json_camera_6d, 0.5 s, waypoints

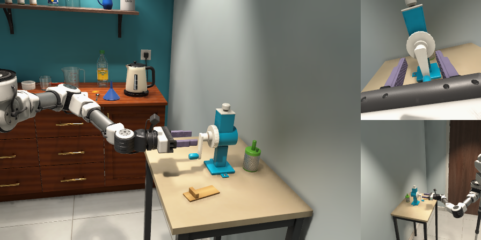R 36 61 1076, 96 -3 26, 25 37 -89, 60. Base. Camera 1417, 7 -93 -37
{"arm": {"position": [0.036, 0.061, 1.076], "rotation": [0.070, -0.927, -0.369, 0.255, 0.374, -0.892], "gripper": 0.060}, "base": [0.000, 0.000, 0.000]}

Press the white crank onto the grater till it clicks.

{"arm": {"position": [-0.018, 0.063, 1.061], "rotation": [0.069, -0.927, -0.369, 0.254, 0.374, -0.892], "gripper": 0.060}, "base": [0.000, 0.000, 0.000]}
